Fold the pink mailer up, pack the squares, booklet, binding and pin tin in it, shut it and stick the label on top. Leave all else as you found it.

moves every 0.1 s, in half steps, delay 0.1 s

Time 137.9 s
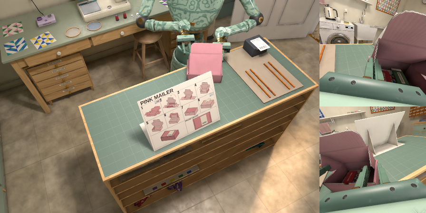C554 R528768551509528404401495489028e454758622 L581775536489518402401502512002e650764624

R512426497529466524505e474432443
R517426494523460527500e475416438
R529430491519454528504e482404436
R544436485517450529500
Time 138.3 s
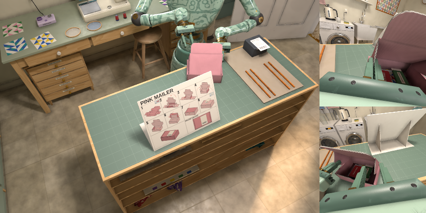C554 R532753550526548417410482461041e449741610 L581775536489518402401503512002e650764624

R554446476519448526506
R558458467520446524500
R560472459522446523500
R560486452526448520500
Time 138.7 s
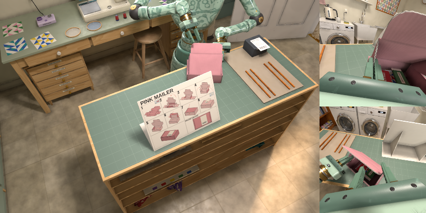C554 R543742545544565438436474428047e454721598 L581775536489518402401503512002e650764624

R562500450527448516500
R558514453528448512500
R555524456527450508503
R551530463528454504500
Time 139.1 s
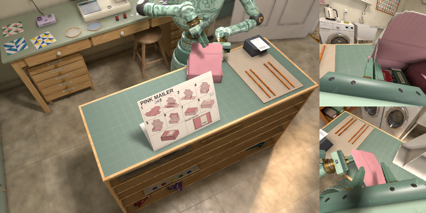C554 R556743534553580471471485406047e472714590 L581775536489518402401503512002e650764624

R539530476523464501500
R520518489510482500500
R504508499502496500500
hold
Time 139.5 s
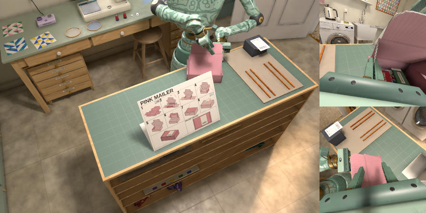C554 R563747530557582493492497400050e486713588 L581775536489518402401503512002e650764624

R500502500
hold
hold
hold
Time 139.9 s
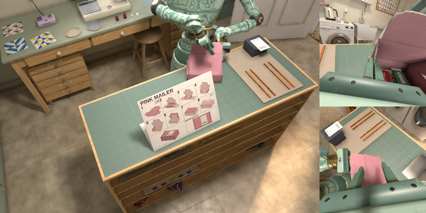C554 R563747530557582492492497400050e486713588 L581775536489518402401503512002e650764624

R501514512500500500496
R501526522
R500526525
R501522520
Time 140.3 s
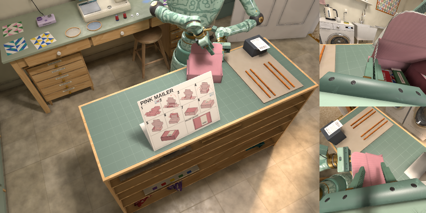C554 R563751533557582492491496400046e483717589 L581775536489518402401503512002e650764624

R502524518
R502532516
R501538520
R501540520
